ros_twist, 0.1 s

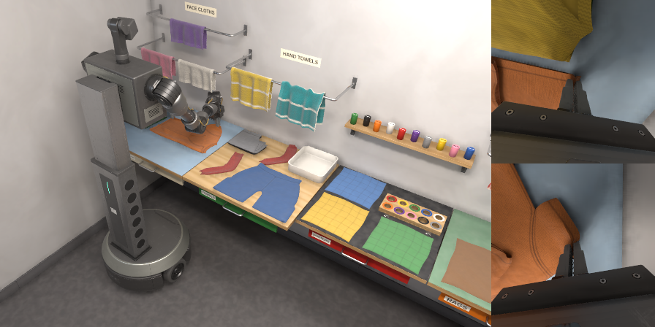R 624 -108 818, 15 0 -99, 99 0 15, 4. L 539 210 801, 0 0 -100, 100 0 0, 4. Base. Camera -1060 -1467 2112, 67 45 -60, 58 -82 3

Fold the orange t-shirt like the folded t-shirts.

right_twist: {linear: {x: -0.070, y: 0.004, z: 0.092}, angular: {x: 0.03, y: -0.58, z: 0.01}}
right_gripper: {position: 0.006}
left_twist: {linear: {x: -0.019, y: -0.002, z: 0.031}, angular: {x: 0.00, y: 0.00, z: 0.00}}
left_gripper: {position: 0.000}
cmd_vel: {linear: {x: 0.000, y: 0.000}, angular: {z: 0.00}}
